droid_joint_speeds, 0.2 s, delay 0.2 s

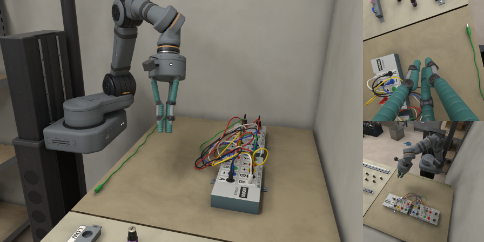R joints -57 95 13 90 -37 71 -167, 428 -188 1000, 7 -39 -92, -91 -41 10, 14. Torso joints 639. Base. Camera 668 -973 1340, -23 90 -36, 97 24 1

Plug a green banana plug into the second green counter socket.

[-0.88, 0.65, 0.14, 0.57, -0.90, -0.45, 0.34, 0.89, 0.008, 0.000, 0.000, 0.00]
